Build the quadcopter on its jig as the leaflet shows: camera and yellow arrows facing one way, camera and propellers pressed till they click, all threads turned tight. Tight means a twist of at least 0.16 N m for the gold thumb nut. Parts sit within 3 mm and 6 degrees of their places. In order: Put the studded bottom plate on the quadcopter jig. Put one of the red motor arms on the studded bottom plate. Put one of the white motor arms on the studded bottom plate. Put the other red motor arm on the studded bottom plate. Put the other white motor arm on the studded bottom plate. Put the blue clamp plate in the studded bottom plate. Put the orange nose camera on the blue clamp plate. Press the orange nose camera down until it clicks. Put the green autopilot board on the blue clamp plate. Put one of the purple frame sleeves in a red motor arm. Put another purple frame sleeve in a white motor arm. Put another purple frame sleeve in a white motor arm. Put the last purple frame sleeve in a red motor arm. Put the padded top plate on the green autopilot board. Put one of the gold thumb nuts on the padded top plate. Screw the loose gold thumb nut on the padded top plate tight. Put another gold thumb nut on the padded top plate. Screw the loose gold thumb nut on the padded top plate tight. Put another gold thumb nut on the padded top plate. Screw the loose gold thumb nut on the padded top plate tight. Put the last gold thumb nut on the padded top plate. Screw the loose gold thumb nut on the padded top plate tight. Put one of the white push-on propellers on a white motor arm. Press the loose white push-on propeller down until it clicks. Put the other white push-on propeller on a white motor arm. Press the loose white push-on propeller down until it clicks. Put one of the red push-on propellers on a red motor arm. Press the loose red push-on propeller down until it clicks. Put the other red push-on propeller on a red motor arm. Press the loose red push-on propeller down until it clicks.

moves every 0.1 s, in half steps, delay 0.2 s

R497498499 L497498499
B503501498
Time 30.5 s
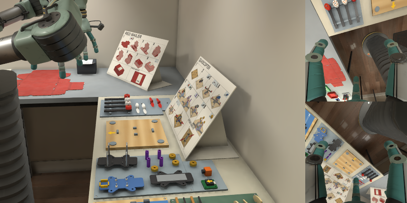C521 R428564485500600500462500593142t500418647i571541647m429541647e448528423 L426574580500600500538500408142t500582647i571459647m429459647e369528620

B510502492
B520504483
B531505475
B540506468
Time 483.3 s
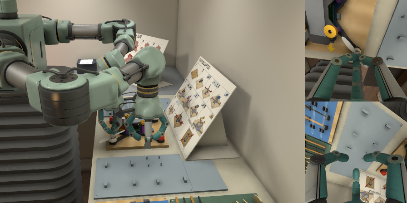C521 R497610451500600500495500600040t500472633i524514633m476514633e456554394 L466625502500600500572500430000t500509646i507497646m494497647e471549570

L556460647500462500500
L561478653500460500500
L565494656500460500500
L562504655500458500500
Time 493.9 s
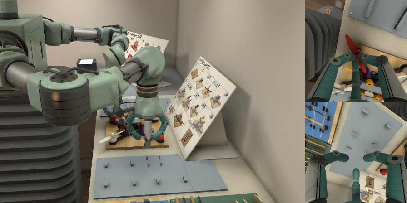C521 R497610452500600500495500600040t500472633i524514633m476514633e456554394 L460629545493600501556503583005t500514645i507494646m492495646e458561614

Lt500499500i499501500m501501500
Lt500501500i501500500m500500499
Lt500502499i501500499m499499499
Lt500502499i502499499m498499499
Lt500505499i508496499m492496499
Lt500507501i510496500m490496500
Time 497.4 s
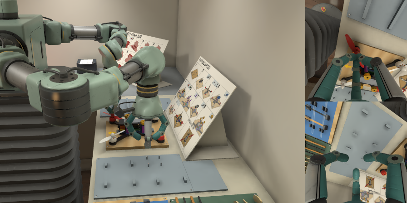C521 R497610452500600500495500600040t500472633i524514633m476514633e456554394 L461625546500600501556499583000t500507647i506496648m493496647e458558615

L499532503t500492497i489507495m508505496
L497530504i489507494
hold
hold
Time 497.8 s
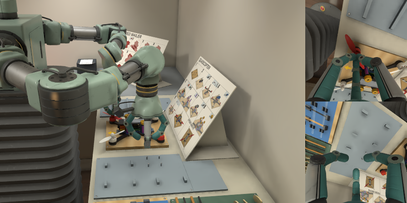C521 R497610451501600500495500600040t500472633i524514633m476514633e456554394 L460627546501600500556499583000t500507647i506496648m493496646e457560615

hold
hold
hold
L500506504501502502500t500494497i490506495m507504497
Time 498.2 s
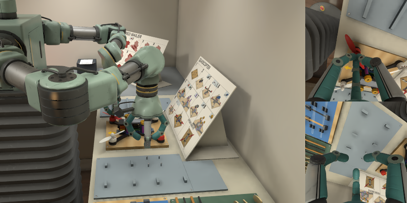C521 R497610452500600500495500600040t500472633i524514633m476514633e456554394 L460627546501600500556499583000t500506647i506496648m493496646e457560615

L502484508501510502500t500502498i498501496m500500498
L512454521501534502500t500511499i508496498m492496500
L523430538500564500500t500515500i512494499m489494500
L532424553500594500500
L536440565500616500500
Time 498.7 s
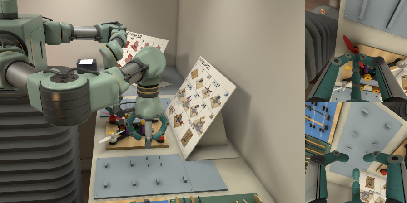C521 R498610452500600500495500600040t500472633i524514633m476514633e456554394 L462624547500600501563500577006t500512646i508495646m490494646e457558616

L541462571500626500500i503498500
L546478575500632500500e459440545
L547490574500634500500
L547498574500636500500
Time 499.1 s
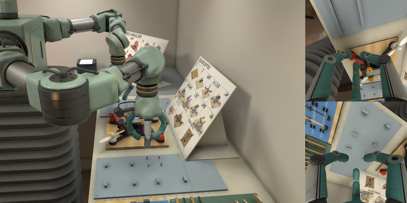C521 R497610452500600500495500600040t500472633i524514633m476514633e456554394 L468615557500600500596500528026t500521647i518490647m482490647e452545623

L547504574500636500500
L546508575500634500500
L546512575500634500500
L546516575502634499500
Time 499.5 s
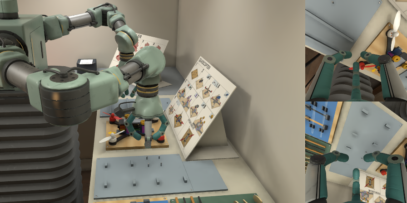C521 R497610452500600500495500600040t500472633i524514633m476514633e456554394 L476615568500600500591500458026t500521647i518489647m482489647e446538629

L545520574502636499500
L547520573501636497500
L547522573499636498500
L547524573499634498500
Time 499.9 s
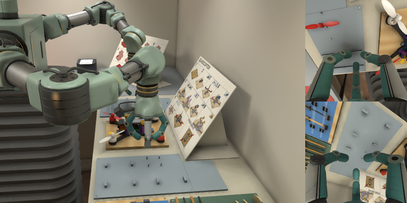C521 R497610452500600500495500600040t500472633i524514633m476514633e456554394 L483618580500600500541500409026t500521647i518489647m482489647e443536632

L545528574500634500500
L546530575502634499500
L546534575502634499500
L547534573502634499500
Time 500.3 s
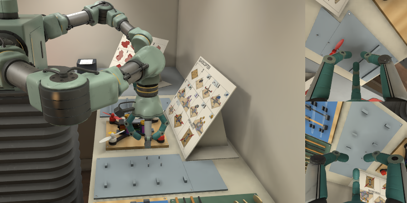C521 R497610452500600500495500600040t500472633i524514633m476514633e456554394 L491622591500600499470499404026t500521647i518489647m482489647e441537634

L545536569502628499500
L541534562501618497500
L530532550499594498500
L520526537500570500500
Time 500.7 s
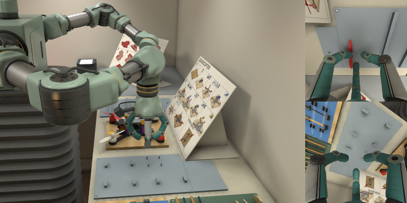C521 R497610452500600500495500600040t500472633i524514633m476514633e456554394 L498628602500600500416500446026t500521647i518489647m482489647e442539634

L512516521500542500500
L506508511502522499500
hold
hold
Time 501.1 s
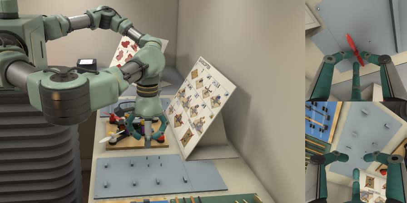C521 R497610452500600500495500600040t500472633i524514633m476514633e456554394 L502632608500600499402500481026t500521647i518489647m482489647e443542633

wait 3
L496496497
hold
hold
L497496499
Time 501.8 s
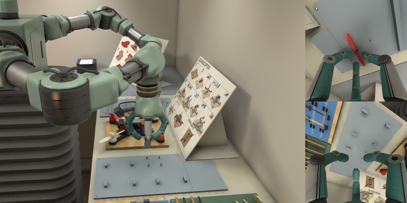C521 R497610452500600500495500600040t500472633i524514633m476514633e456554394 L502633608500600500401500483026t500521647i518489647m482489647e443542633

hold
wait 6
L497510499e510502490
L496522497e514510488
L496530497e516516487
